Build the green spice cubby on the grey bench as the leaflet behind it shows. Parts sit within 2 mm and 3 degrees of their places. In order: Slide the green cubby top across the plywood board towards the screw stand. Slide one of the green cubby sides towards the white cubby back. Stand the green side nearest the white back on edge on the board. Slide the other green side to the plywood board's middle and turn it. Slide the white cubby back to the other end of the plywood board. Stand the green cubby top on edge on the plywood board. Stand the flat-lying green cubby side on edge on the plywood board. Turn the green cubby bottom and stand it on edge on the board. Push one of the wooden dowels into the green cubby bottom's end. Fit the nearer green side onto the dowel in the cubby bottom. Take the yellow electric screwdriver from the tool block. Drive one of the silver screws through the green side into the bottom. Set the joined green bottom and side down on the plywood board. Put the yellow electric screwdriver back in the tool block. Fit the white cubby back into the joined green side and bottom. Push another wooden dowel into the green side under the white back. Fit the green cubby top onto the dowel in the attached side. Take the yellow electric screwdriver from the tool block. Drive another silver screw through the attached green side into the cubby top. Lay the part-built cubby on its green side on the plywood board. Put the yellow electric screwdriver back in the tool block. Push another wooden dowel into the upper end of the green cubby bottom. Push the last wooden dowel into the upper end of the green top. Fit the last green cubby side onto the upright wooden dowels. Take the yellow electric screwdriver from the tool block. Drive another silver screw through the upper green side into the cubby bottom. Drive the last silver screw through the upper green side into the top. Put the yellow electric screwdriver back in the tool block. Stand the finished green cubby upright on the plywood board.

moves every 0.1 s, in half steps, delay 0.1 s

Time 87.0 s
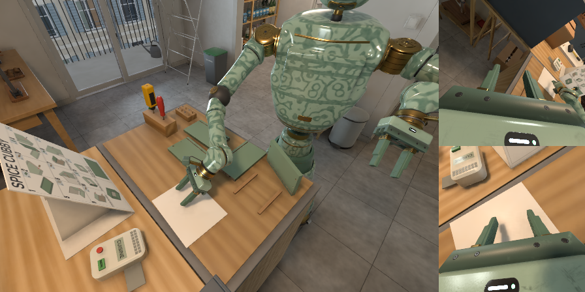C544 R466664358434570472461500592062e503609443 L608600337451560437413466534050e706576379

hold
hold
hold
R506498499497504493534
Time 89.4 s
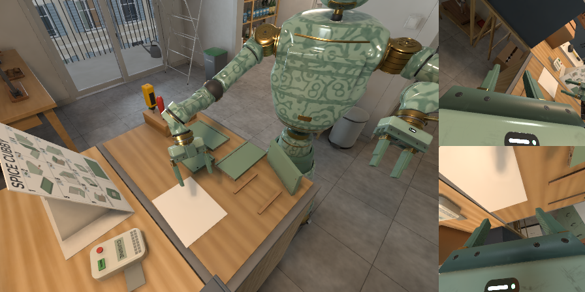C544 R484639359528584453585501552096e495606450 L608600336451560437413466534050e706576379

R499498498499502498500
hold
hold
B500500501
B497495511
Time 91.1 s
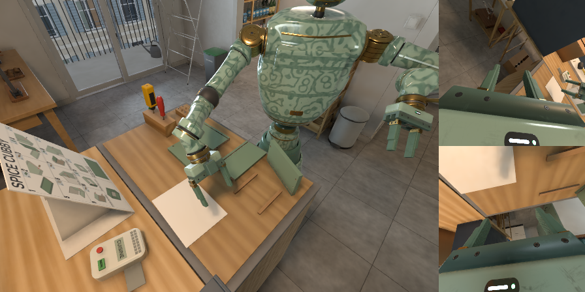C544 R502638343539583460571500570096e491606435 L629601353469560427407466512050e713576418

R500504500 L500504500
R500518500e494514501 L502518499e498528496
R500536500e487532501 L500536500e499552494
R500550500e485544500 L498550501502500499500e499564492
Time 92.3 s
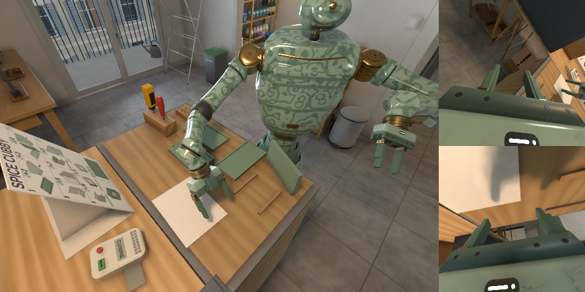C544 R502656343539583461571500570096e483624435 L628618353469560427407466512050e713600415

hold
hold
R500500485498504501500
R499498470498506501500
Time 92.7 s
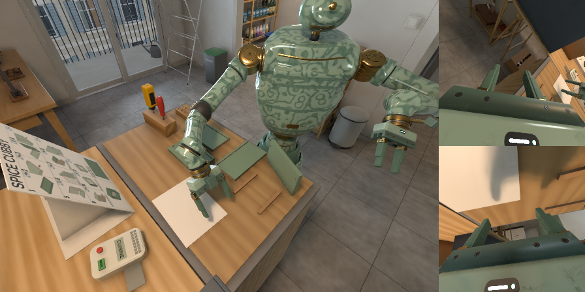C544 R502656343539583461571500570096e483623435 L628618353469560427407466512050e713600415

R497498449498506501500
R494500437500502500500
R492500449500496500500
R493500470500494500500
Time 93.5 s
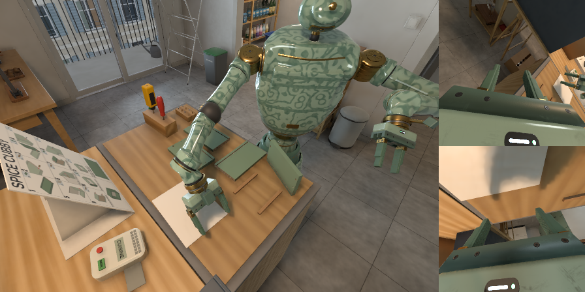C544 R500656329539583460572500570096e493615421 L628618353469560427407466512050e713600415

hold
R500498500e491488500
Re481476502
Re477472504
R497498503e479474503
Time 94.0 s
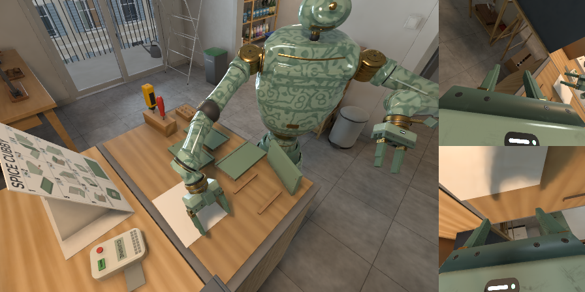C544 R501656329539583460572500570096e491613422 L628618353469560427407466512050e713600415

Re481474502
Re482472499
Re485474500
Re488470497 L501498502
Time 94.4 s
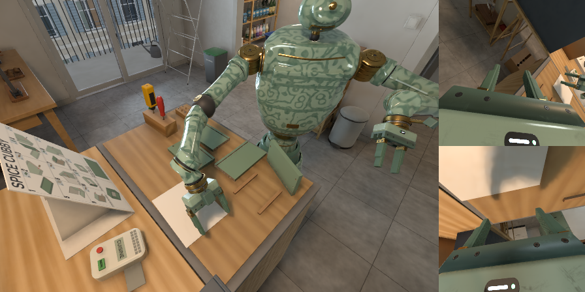C544 R500656329539583460572500570096e487607423 L628618353469560427407466512050e713600415

Re490470498
Re492470497
hold
R498498501
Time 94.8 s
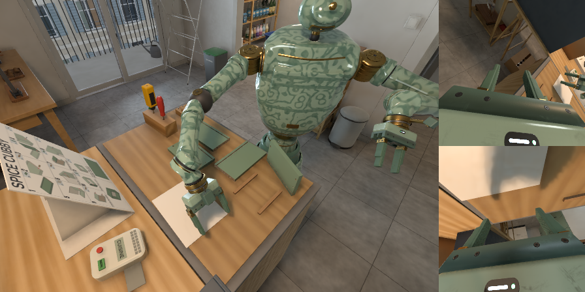C544 R500656329539583460572500570096e485601422 L628618353469560427407466512050e713600415

hold
hold
R503510501
R502524499501498502500
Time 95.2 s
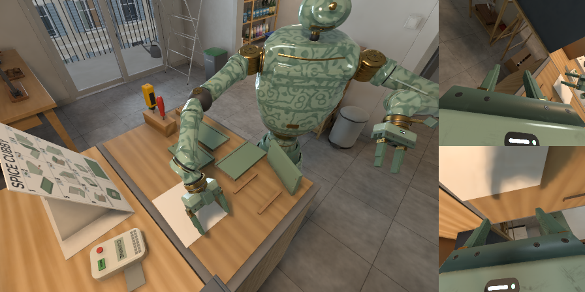C544 R500656329539583460572500570096e485601422 L628618353469560427407466512050e713600415

R501542497
R502552499
R501548502
R498536501
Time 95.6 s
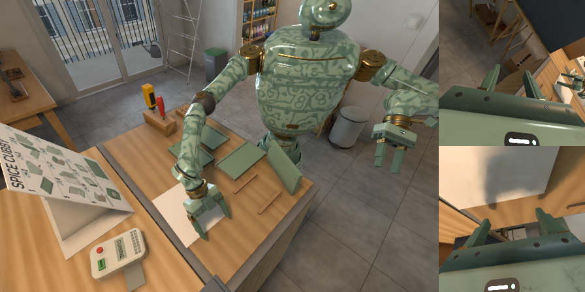C544 R501664329539583461571500570096e489605421 L628618353469560427407466512050e713600415

R498520501500498500500
R498510501
R501504502
R501502502
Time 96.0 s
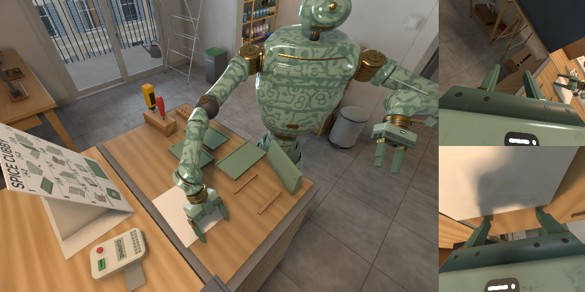C544 R500669329539583461570500571096e492607419 L628618353469560427407466512050e713600415

hold
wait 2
R499502503
R495502504502500499500
R493502508
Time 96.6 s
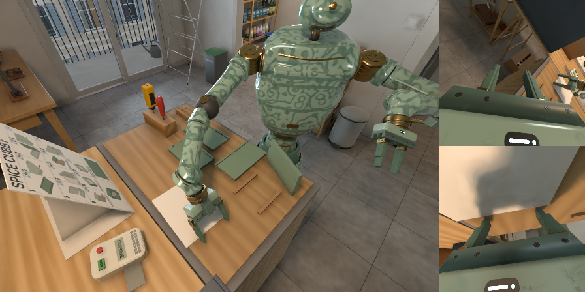C544 R500669329540583461570500571097e491607419 L628618353469560427407466512050e713600415

R486502513
R482502519e476494515
R478502523503502501500e473492519
R471504528503502503500e470494520
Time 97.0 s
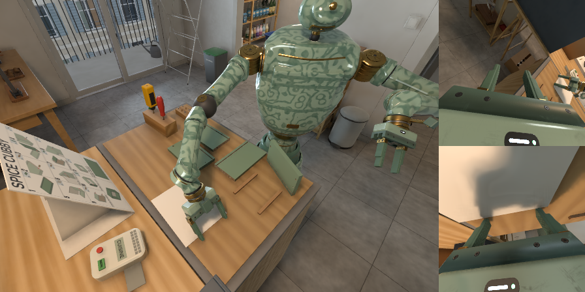C544 R498669331540583461570500571097e489607421 L628618353469560427407466512050e713600415

R471504528506502504500
R471504528
R477504521503500503500
R485504516
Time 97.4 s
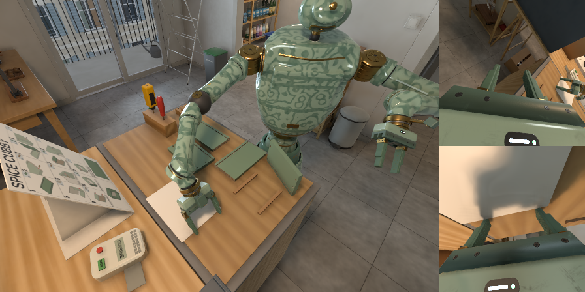C544 R493669336538585463571499571096e484606425 L628618353469560427407466512050e713600415

R493504508503500501500
hold
hold
hold
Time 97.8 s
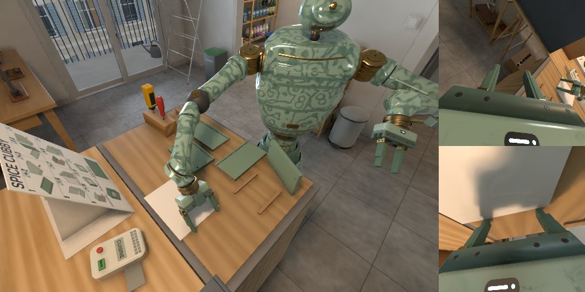C544 R492669337538585463570500571096e482606427 L629618353469560427407466512050e713600415

R494502507503502501500
R488502512
R473504523503504503500
R462504532506506504500
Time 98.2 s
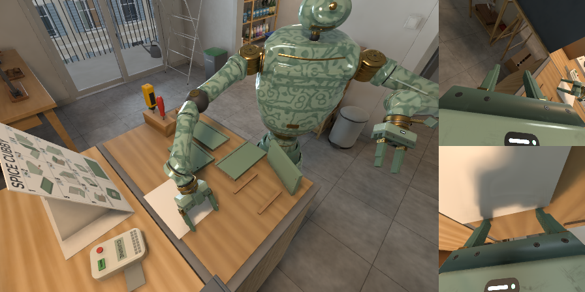C544 R490669338537586464571500571096e481605427 L628618353469560427407466512050e713600415

R448504545506506504500
R441504553507506506500
R437506559510506507500
R440504558510504507500
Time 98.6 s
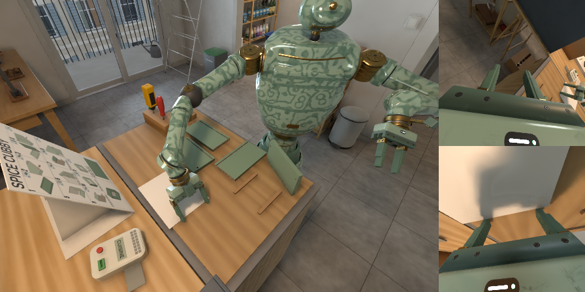C544 R481669347532588465573500568096e474604435 L628618353469560427407466512050e713600415

R440504562510502507500
R443504563509502505500
R441506564509502505500
R441506564507502506500
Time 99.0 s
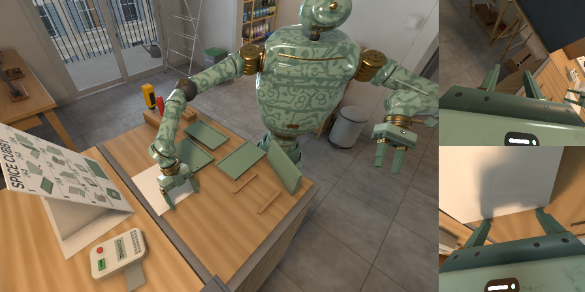C544 R469669359528591469574500567097e468602443 L629618353469560427407466512050e713600415

R441506564507502506500
R443504563509500505500
R443504563510500507500e483482534
R446504560509500505500
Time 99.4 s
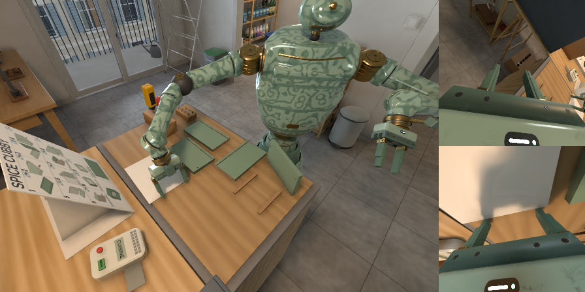C544 R458669371524593473574500567096e464600452 L629618353469560427407466512050e713600415

R453504552506502504500
R463504541506502504500
R474504529
R482504519
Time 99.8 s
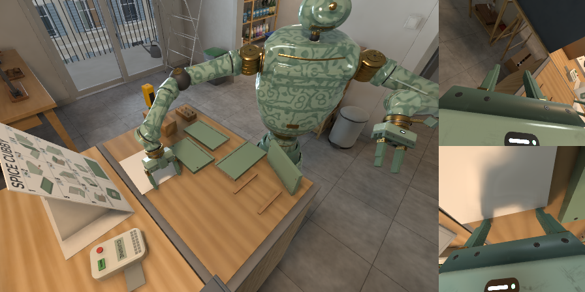C544 R450670380521595477575500567096e461597458 L628618353469560427407466512050e713600415

R492502510
hold
hold
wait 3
R496502506
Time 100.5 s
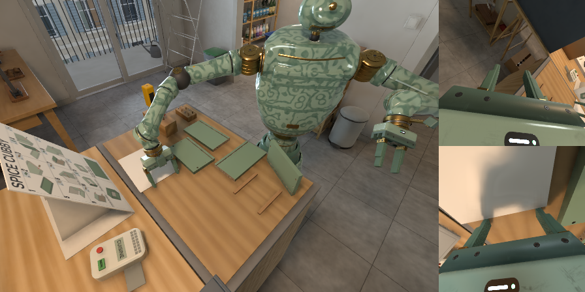C544 R448670382521595477575500566097e460597460 L628618353469560427407466512050e713600415

R492502510503500501500
R479504522503502503500
R465504535506504504500
R452502550506504504500
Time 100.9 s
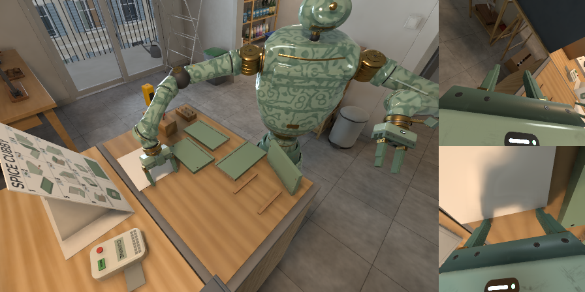C544 R446670385519596478575500566096e460597461 L629618353469560427407466512050e713600415

R445502558507506506500
R444502560509506505500
R445502558509506505500
R445502558509506505500
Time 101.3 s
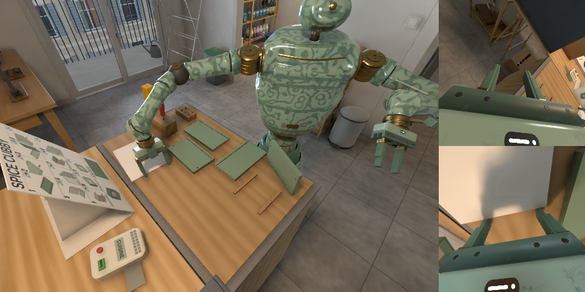C544 R435670396515597482577500564096e459595467 L628618353469560427407466512050e713600415

R446502560509506505500
R446502561509506505500
R448502561507506506500
R448502561509506505500
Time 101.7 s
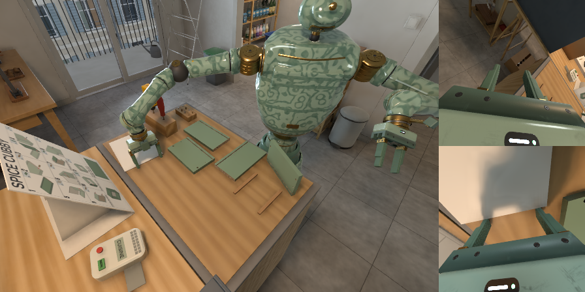C544 R424670408511598486579500561096e458594471 L628618353469560427407466512050e713600415

R448502561509504505500
R450502560507504506500
R455502555506504504500
R459502551508506503500
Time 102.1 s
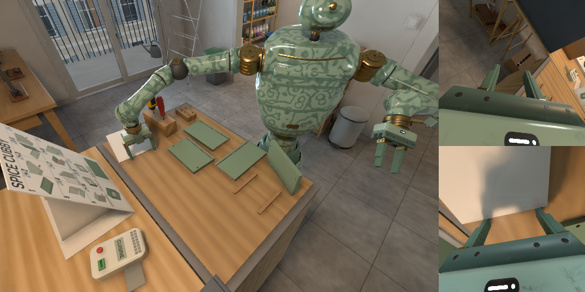C544 R413670421507599491581500559096e457593475 L628618353469560427407466512050e713600415

R466502542506504504500
R475502531503504503500
R479502527
R486502517503502501500
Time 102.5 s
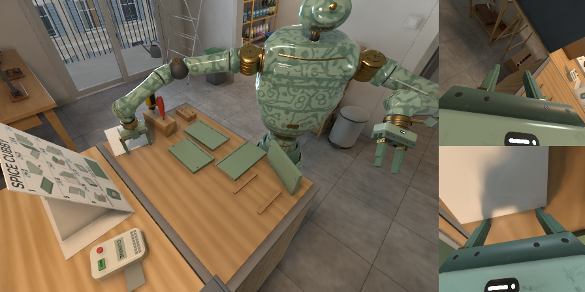C544 R407670429504600494583500556096e457593476 L628618353469560427407466512050e713600415

R492502512
hold
R499500503
hold
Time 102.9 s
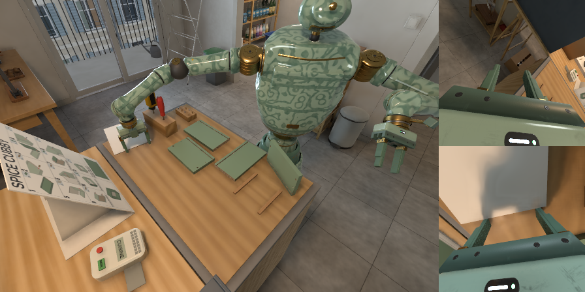C544 R405670431504600495583500556097e457593476 L628618353469560427407466512050e713600415

hold
hold
R503496497
R504490494
R507474490
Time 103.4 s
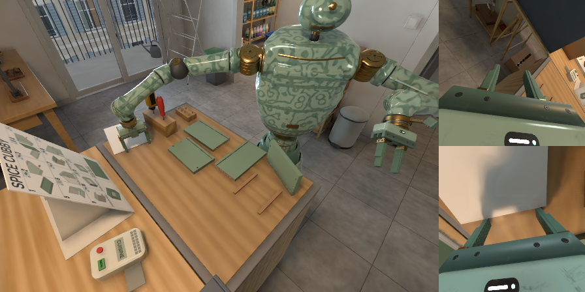C544 R405670431504600495583500556096e457593476 L628618353469560427407466512050e713600415

R511458486500498500500
R524444480498490496500
R538438476498480490500
R558438472495466485500
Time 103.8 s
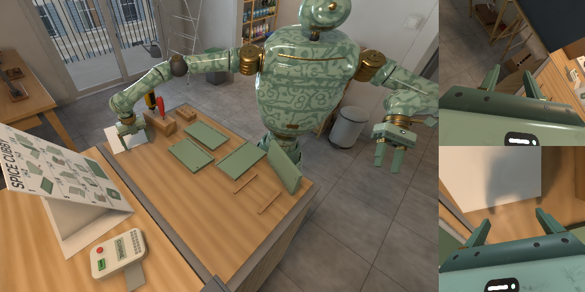C544 R408662427505600495581499558096e457591478 L628618353469560427407466512050e713600415

R572440465491454480500
R583444460486446480500
R588444456482444480500
R588446452478444481500
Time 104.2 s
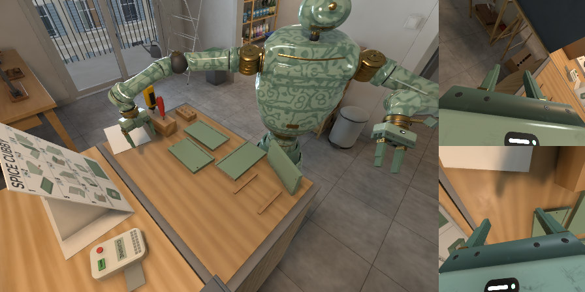C544 R422649420519598492559495580096e457588480 L628618353469560427407466512050e713600415

R590448446475444483460
R591452444472446486460
R591456444468448488462
R590462442465448491500
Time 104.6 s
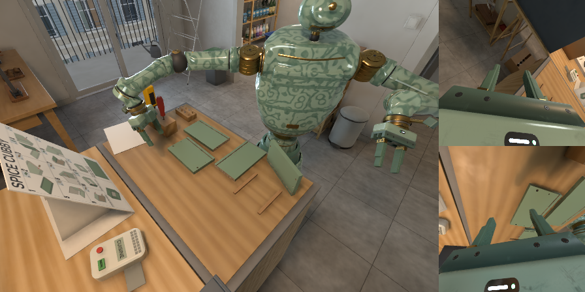C544 R440639409533593486523506597058e457587480 L628618353469560427407466512050e713600415

R588470443463450495500
R586478444459452501500
R584486449457454506500
R581496455457456511500
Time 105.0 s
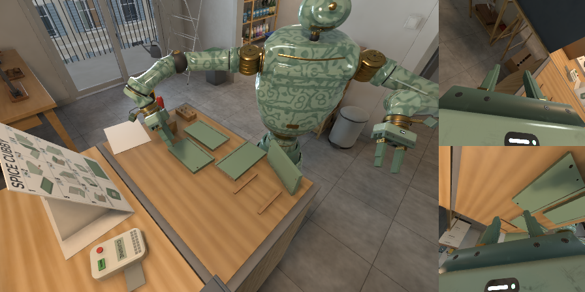C544 R459632397542587476487532594050e457587479 L628618353469560427407466512050e713600415

R577508461457458517500
R572522470458460523500
R567532479460462527500
R560542488461464531500
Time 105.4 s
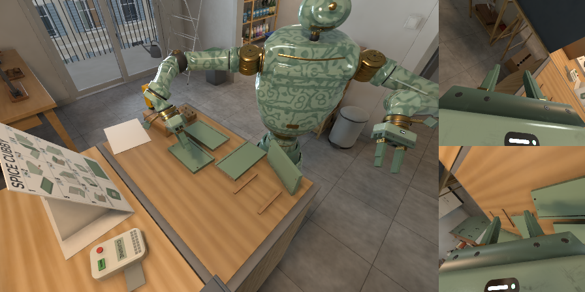C544 R475633389541584464455553571050e457587481 L628618353469560427407466512050e713600415

R556552497464466536500
R552564507468466541500
R548570518471468544500
R541568523475472542500
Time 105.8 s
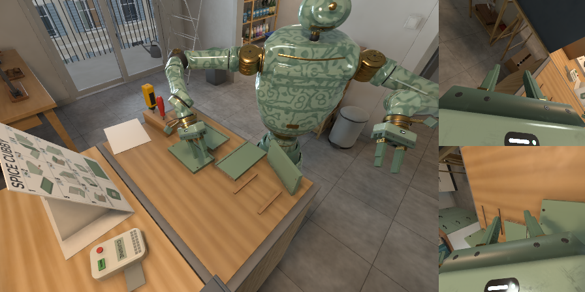C544 R487644388530582452426552542050e457587484 L628618353469560427407466512050e713600415

R533560525480476538500
R522542519487484525500
R511522510493492514500
hold
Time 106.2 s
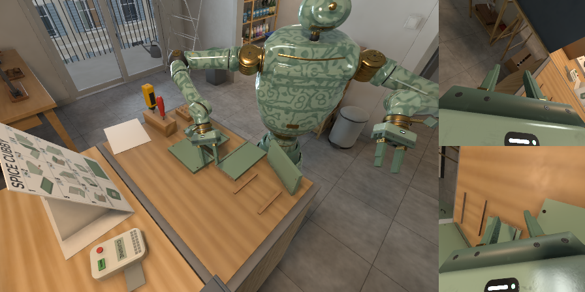C544 R494657392518581444409535521050e457588485 L628618353469560427407466512050e713600415

R501502502
hold
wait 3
R500494500 L501494502
R500482500e501488502 L501482502e499488503
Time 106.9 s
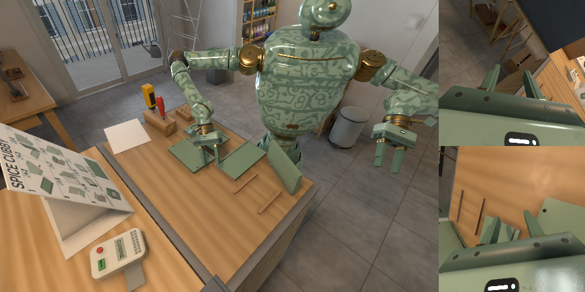C544 R495658393516581444408533520050e457588485 L628618353469560427407466512050e713600415

R499466503e502474504 L499466503e497474508
R499454503498500501500e502464505 L500452504498500501500e495462509
R501446502e501462508 L500444504e497456508
R500450500e502466505 L500450500e496458506
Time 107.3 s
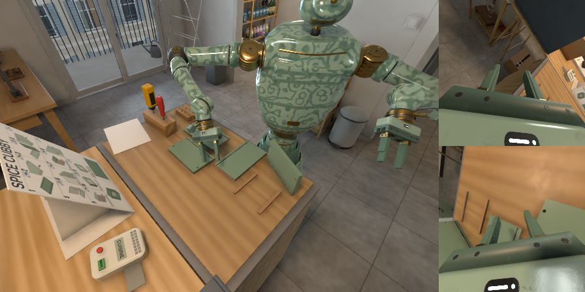C544 R495651393516581443408533520050e457583486 L628611353468560426407466512050e713595416

R500460500e502470505 L502460499e496462506
R501466502e502474504 L500468500e497468508
R501464502e502472504 L501464502e497466508
R501464502e502472504 L501462502e497462508
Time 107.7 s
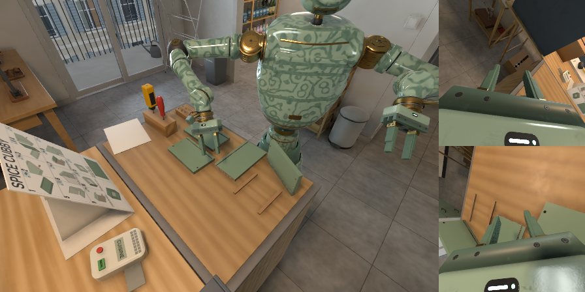C544 R495642393516581443407532520050e457577487 L628602353469560426407466512050e712587417

R500460500e502472504 L500462500e496462506
R500464500e502472504 L500466500e496464506
R500464500e503472501 L500466500e496466506
R500468500502500499500e503476501 L500468500502500499500e496466506
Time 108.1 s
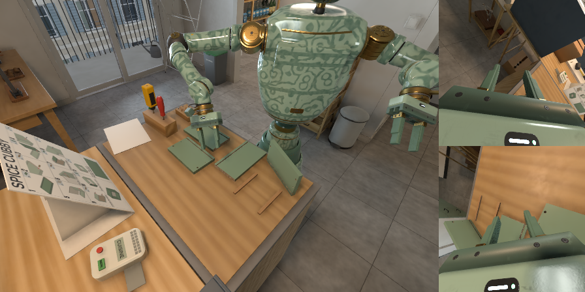C544 R495634393516581443407532520050e458571487 L628594353468560426407465512050e711579419

R500478500e503480501 L500478500e497470508
hold
L500500500
hold
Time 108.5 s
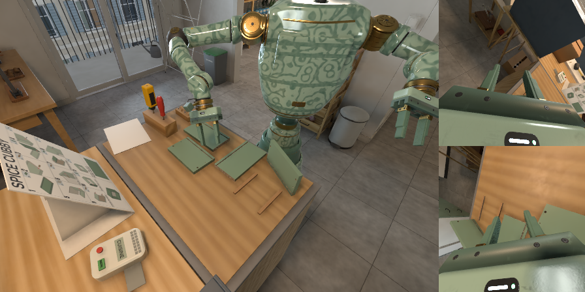C544 R495630393517581444408533520050e458567487 L628590353469560427407466512050e711573420

hold
hold
R499498503 B500500499
B498500491
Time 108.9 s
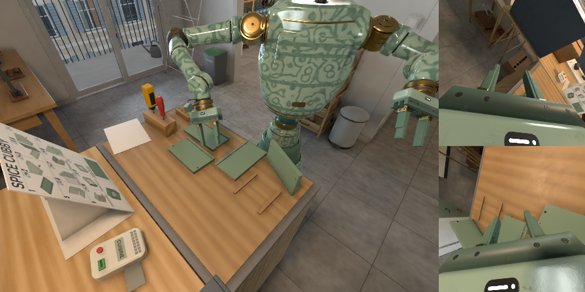C544 R495630392516581444408533520050e458567487 L628590353469560427407466512050e711573420

B495500478
B491500463
B489499450
B486499439
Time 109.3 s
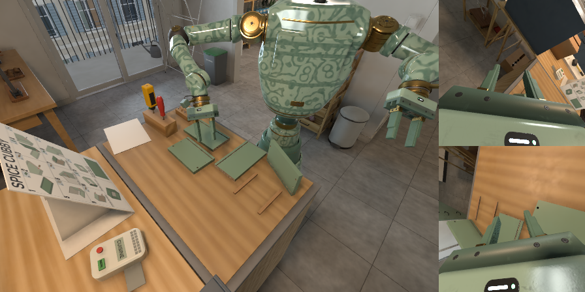C544 R489630400513581443409532525050e458567498 L620590353464560429408466517050e706573415

B485500432
B483500426
B483500424
B483500424
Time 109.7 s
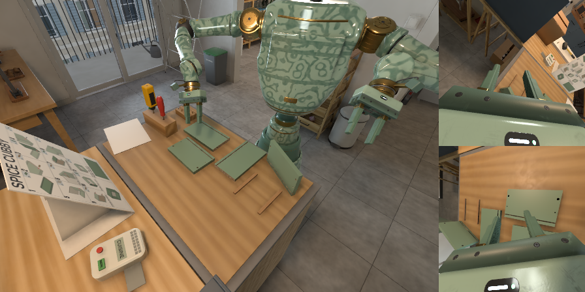C544 R474630430502581441415533542050e463567531 L593590358451560437413466535050e690573402

B484500428
B485500436
B487500444
B490500455
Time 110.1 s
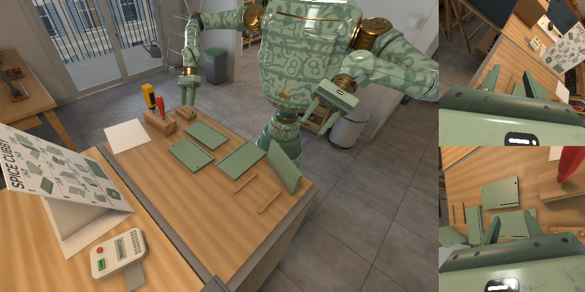C544 R464630464490581442426533559050e474567565 L566590369439560448422466552050e670573391

B493499468
B496499483
hold
hold
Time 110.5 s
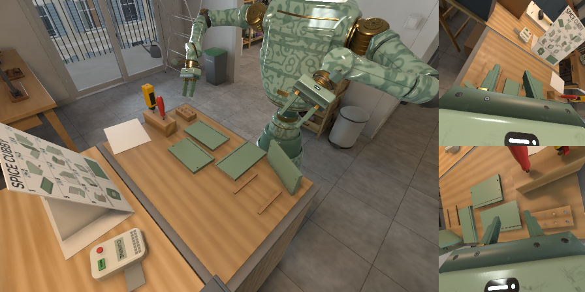C544 R462630481484581444433533566050e483567581 L554590376434560455427466560050e659573388

hold
hold
hold
L492508512
